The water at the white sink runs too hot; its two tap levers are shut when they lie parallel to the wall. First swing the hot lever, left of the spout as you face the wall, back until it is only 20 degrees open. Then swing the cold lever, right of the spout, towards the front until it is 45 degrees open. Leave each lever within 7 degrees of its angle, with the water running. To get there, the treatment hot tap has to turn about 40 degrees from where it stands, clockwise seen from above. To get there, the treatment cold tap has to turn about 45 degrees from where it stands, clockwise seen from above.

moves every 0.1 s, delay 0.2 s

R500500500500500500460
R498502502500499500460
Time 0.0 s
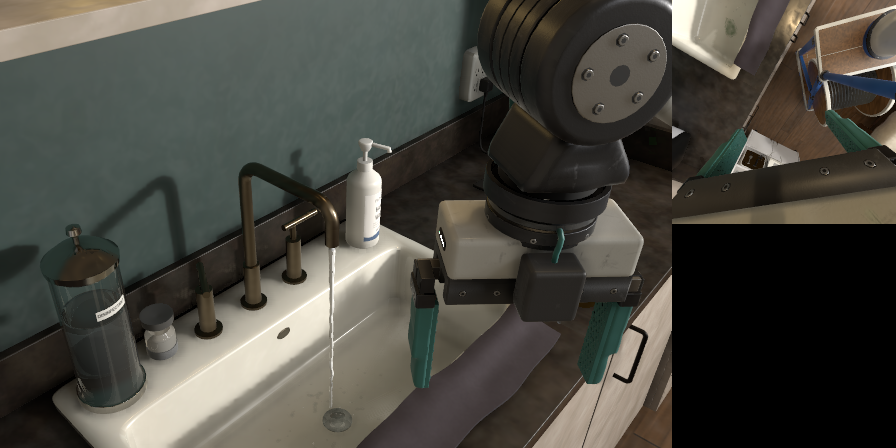C533 R531584331500600500600500504110

R496504507501498500460
R491509515502497501500
R486515523502495501460
R480521531503493502460
R479522533504492502460
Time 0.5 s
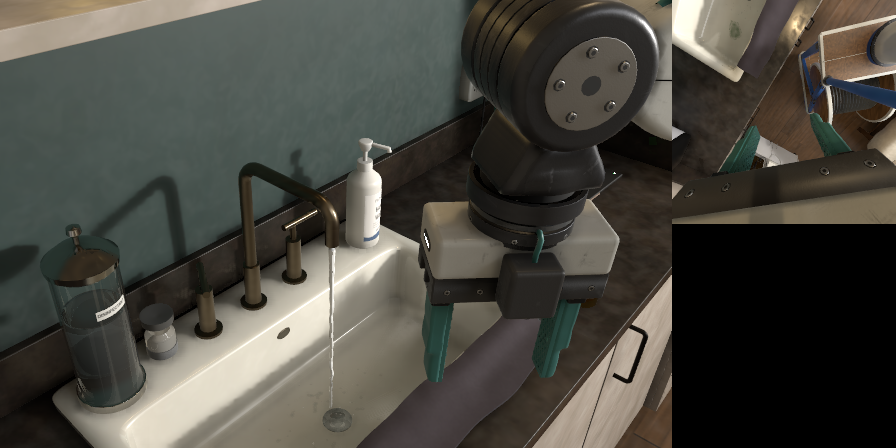C533 R528587335499600502600501508070

R487514521503495501460
R496504507
R501499501500500501460
hold
R500500500
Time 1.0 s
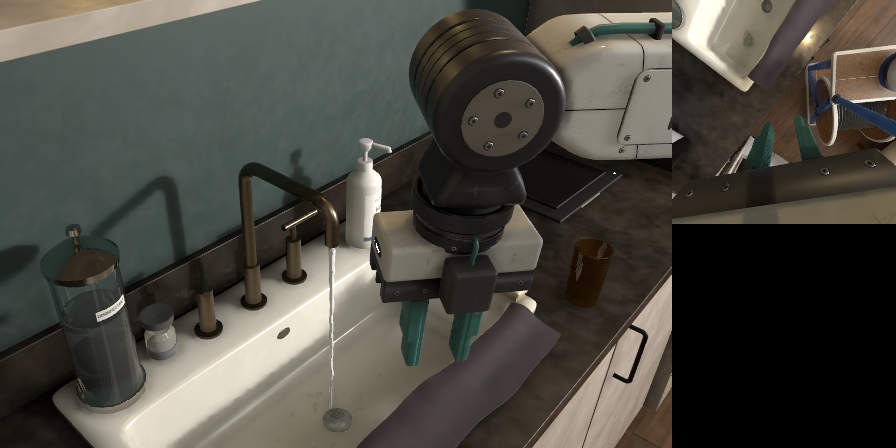C533 R521594346497600506599502517016

hold
hold
R499500505501499500500
R498500512502498500500
R497500523502496501500
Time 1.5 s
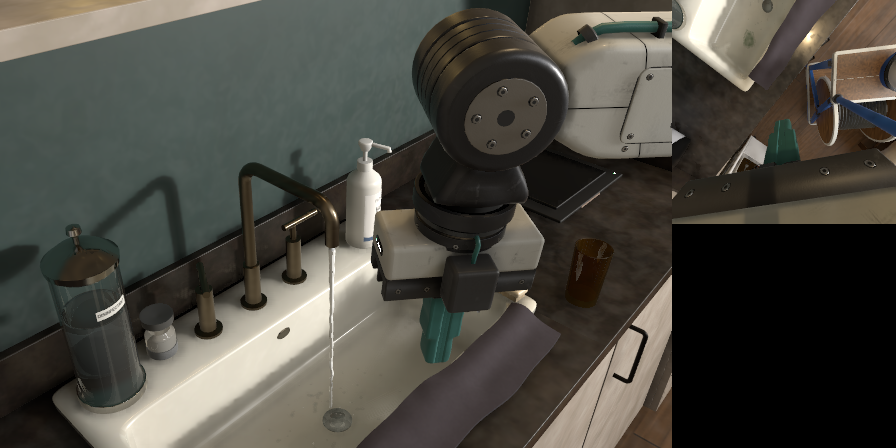C533 R521594347497600506599502517000

R495500533502494501500
R491504543504492501500
R486509547505491502500
R482514547505491503500
R478519545505490502500
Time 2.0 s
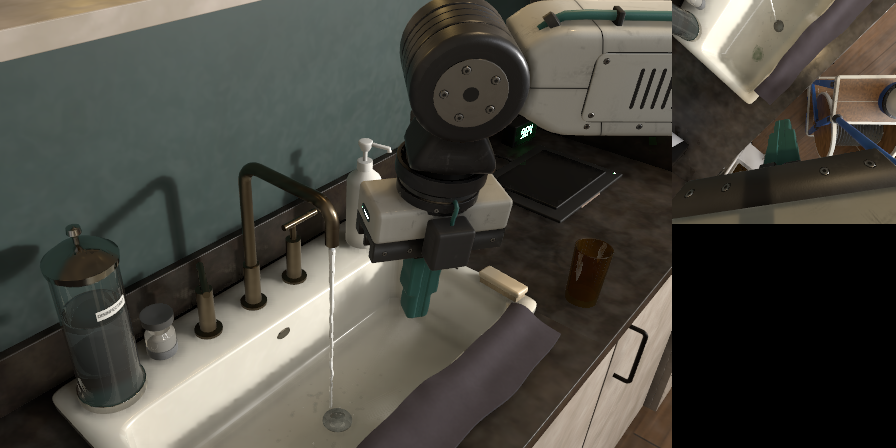C533 R518595364494599510596503528000

R475524541505490502500
R474528538505490502500
R473530536505490503500
R472530534505491503500
R472530533505491503500
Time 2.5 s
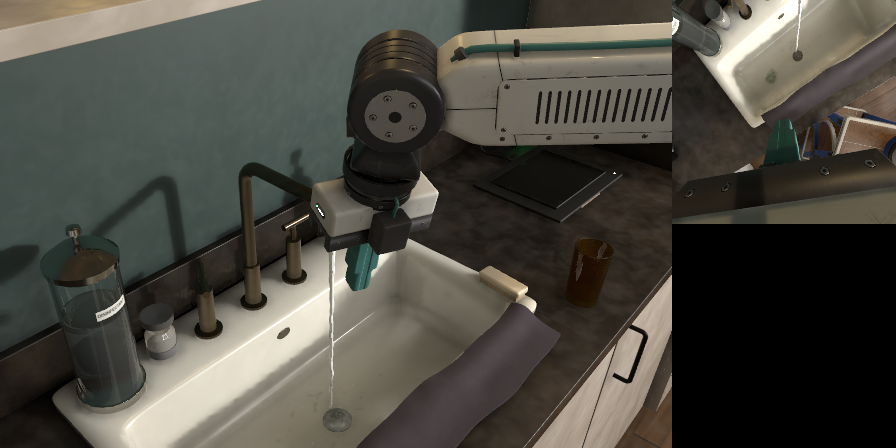C533 R505608387488598517589503545000

R471531534505490502500
R471531534505490502500
R471531533505490503500
R472530533505490503500
R472530533504491503500
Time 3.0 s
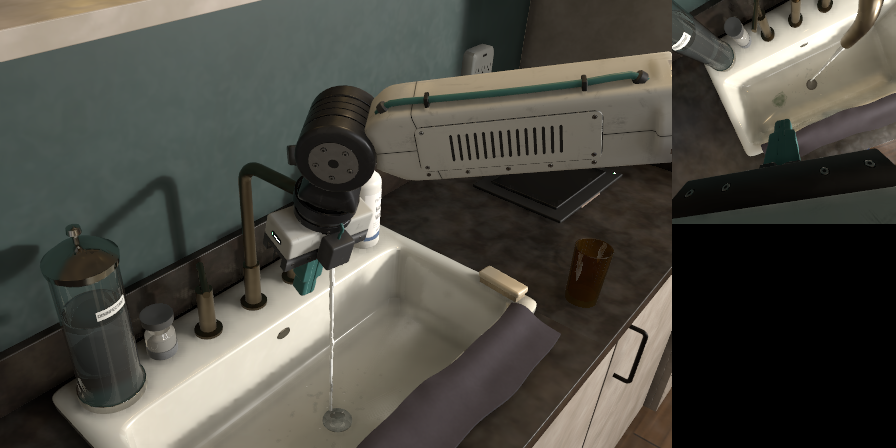C533 R490625406481596522579502561000

R472531533504492502500
R472531533504493502500
R472531533503495502500
R472530532
R475527528501499501500
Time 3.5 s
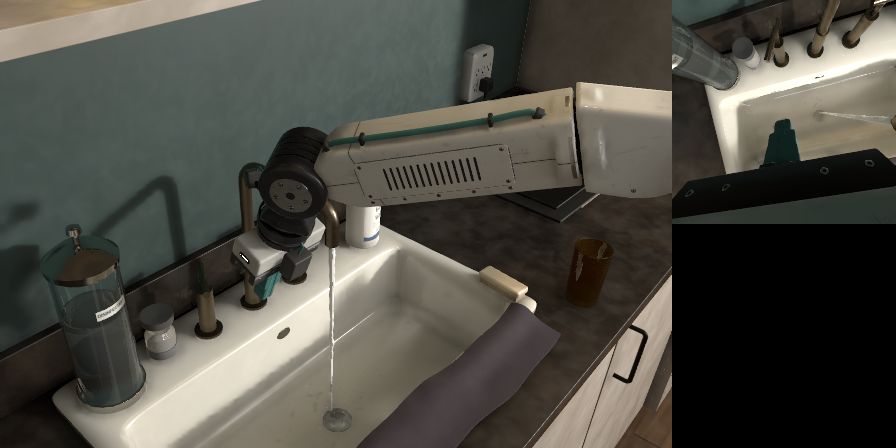C533 R475641425474593525569499573000

R480522523
R486515516
R492509510
R497503504
R499501501
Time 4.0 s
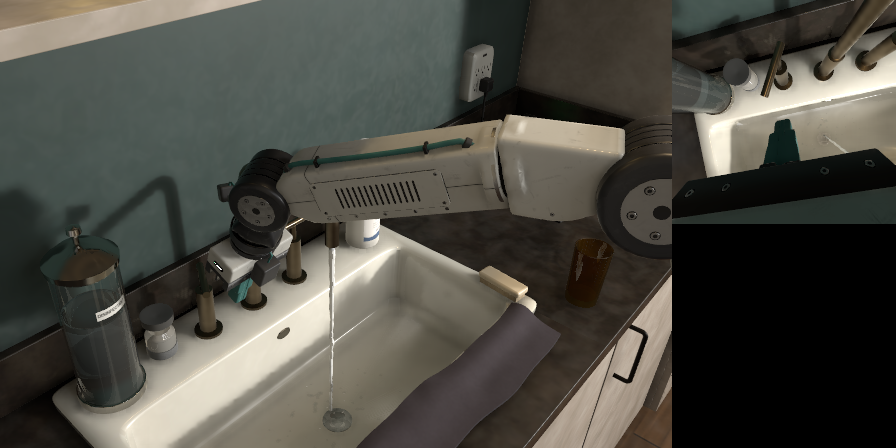C533 R464653437473593526568499574000

hold
hold
R498502502
R494505506
R490509511
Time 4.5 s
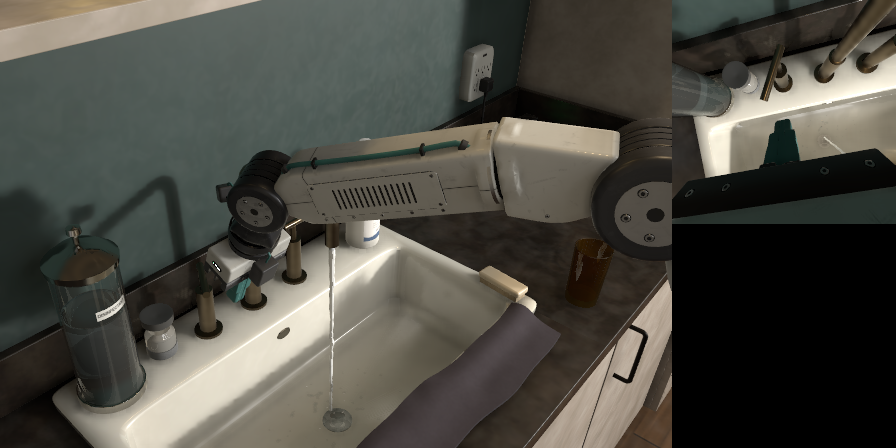C533 R463654438473593526568499574000

R487510514
R486510514
R486507511
R487504507
R488501502
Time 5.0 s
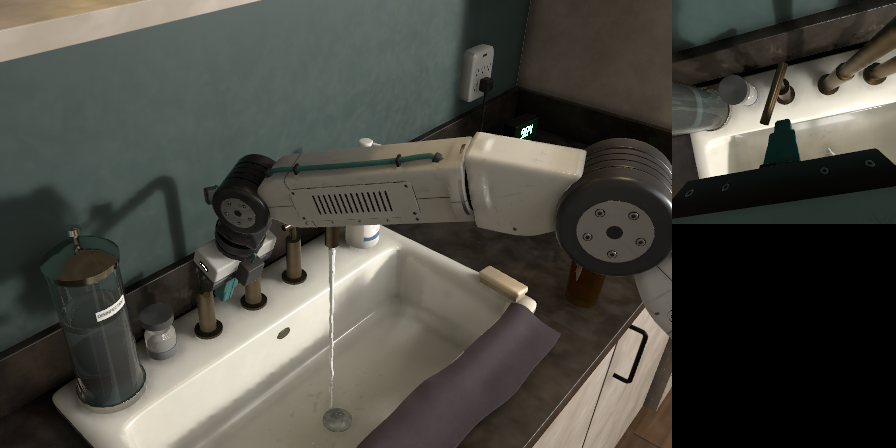C533 R457659444473593526568499574000

R488500499
R486500499
R486500501500501501500
R486501502
R488501503
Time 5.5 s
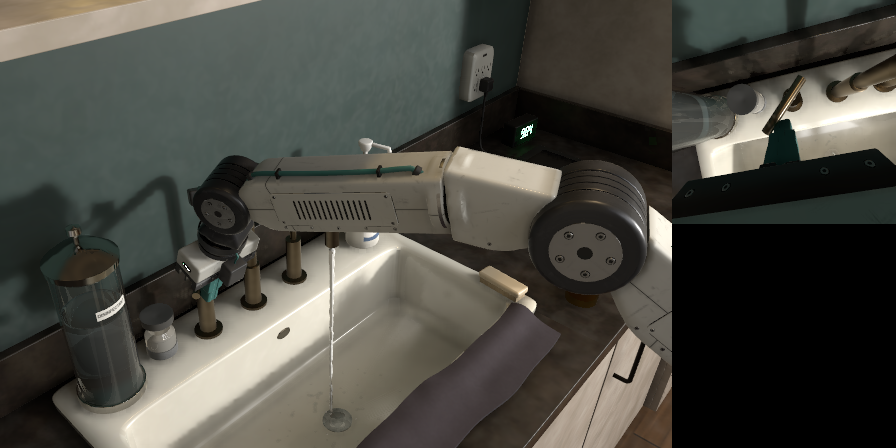C533 R451660445473593526568499574000

R490500503
R494500502
hold
R498500501
hold
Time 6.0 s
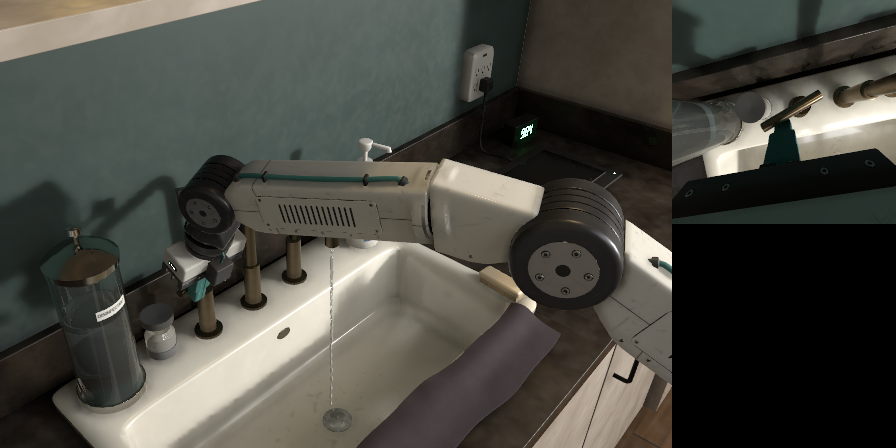C533 R447660445473593526568499573000

hold
hold
R502499498
R507499493
R517498484
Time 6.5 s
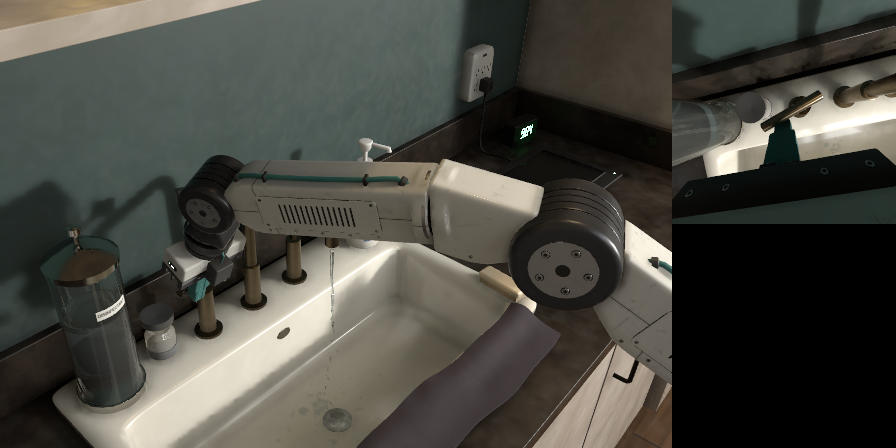C533 R447660445473593526568500573000

R525496477
R533494471
R538495468
R541494467
R543495470
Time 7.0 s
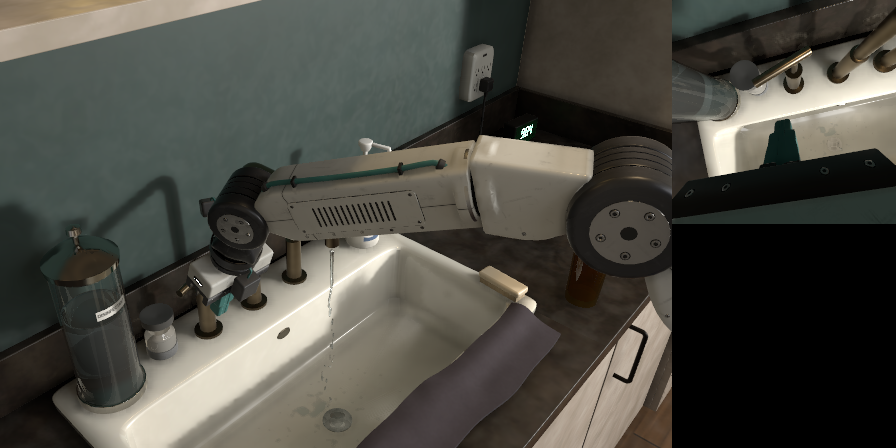C533 R459658434472592526568500573000

R546495475
R548495480
R550494489
R551493498
R550493510
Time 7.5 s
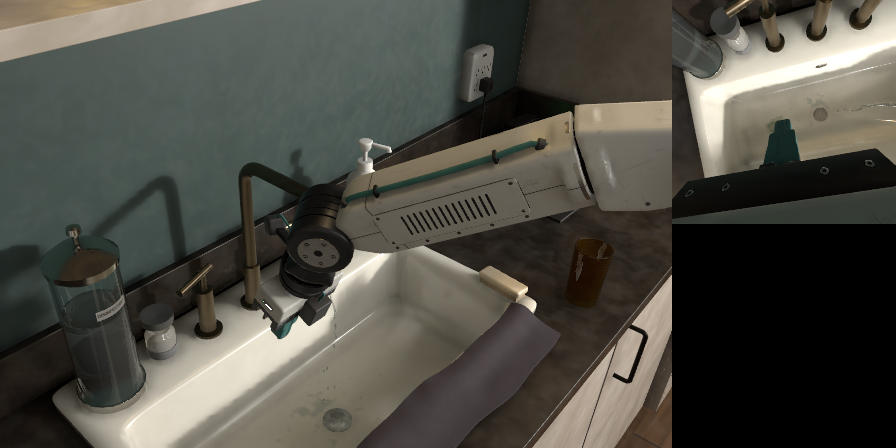C533 R484656420472592526568500573000

R547494520
R542495530
R538495536
R532495541
R527495544500500499500
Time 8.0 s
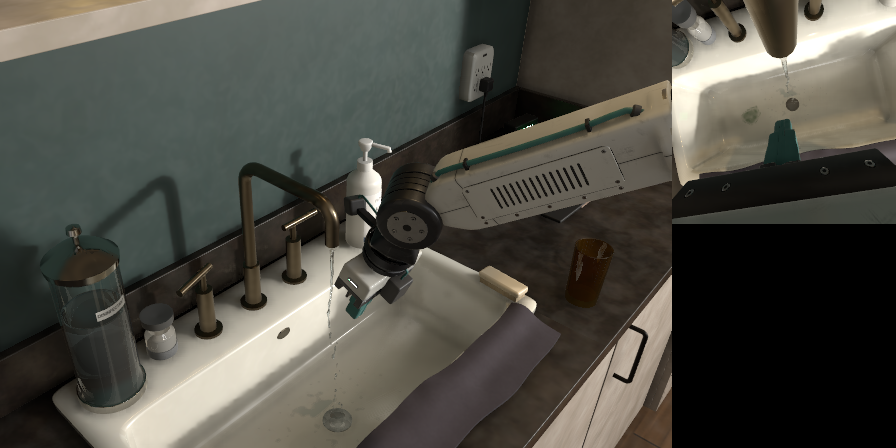C533 R510652430472593526568500573000

R519495548
R511495550
R500496551
R491496551
R483497549
